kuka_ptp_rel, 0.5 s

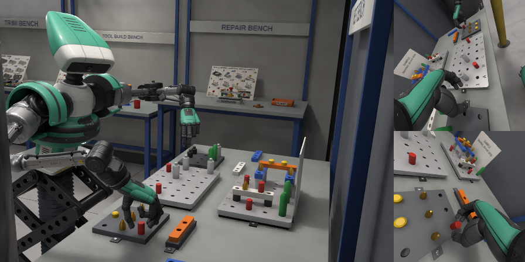R joints 48 71 -27 89 93 -68 -32, 552 -401 27, -1 0 -100, 79 61 -1, 32, tips 15 24 124, 24 71 125, 6 71 125, -10 40 66, -21 39 60. L joints 93 72 -73 119 101 -63 -17, 471 174 93, 1 0 -100, -47 88 -1, 39, tips 15 -20 124, 24 -74 125, 7 -74 125, -10 -40 66, -21 -39 59. Torso joints 177. Base. Camera 953 -1227 504, -29 93 -24, 95 30 4

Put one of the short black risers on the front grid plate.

R: GRIP(31.9)
L: PTP_REL {A1 -6.89, A2 10.93, A3 0.69, A4 -4.18, A5 9.99, A6 -0.04, A7 -22.82}
L: GRIP(38.4)
